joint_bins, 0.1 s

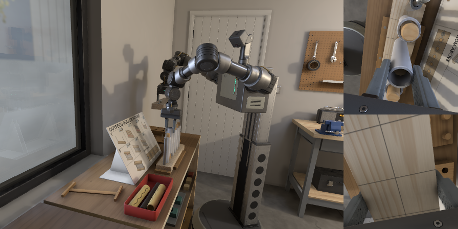R joints 118 38 -122 111 -70 16 -86, 501 -298 290, 0 0 -100, 91 -42 0, 85. L joints 108 12 -126 96 -57 15 54, 540 136 212, 0 1 -100, 88 -47 0, 32. Torso joints 823. Camera 795 1215 545, -23 -95 -21, -97 22 6

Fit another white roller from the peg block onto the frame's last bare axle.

128 128 128 128 128 128 128 173 126 127 126 127 131 126 128 53 127
